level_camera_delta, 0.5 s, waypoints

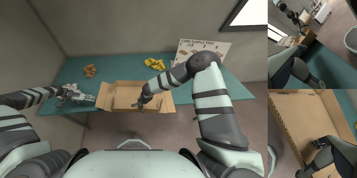R 54 635 280, 8 93 -36, -22 37 90, 81, tips 12 -13 102, 17 85 106, 3 85 104, -11 83 102. L -362 634 316, 21 98 1, -98 21 -3, 81, tips 13 31 89, 18 -110 90, 3 -111 91, -11 -111 88. Base. Head 0 55. Camera 1466, 0 82 57, 100 0 0

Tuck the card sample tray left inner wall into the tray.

R501508497497500499489t501504502i500500500m500498501r500499500 L528490499500506498500t500500500i500500500m500500500r500500500 B500500500
